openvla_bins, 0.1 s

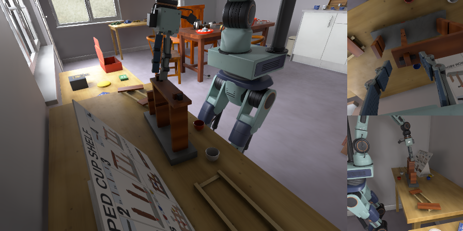R -47 -152 632, -14 88 46, 39 48 -79, 68. Base. Camera 459, -5 -84 -54

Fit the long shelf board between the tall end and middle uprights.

127 122 125 128 128 128 125 128 128 128
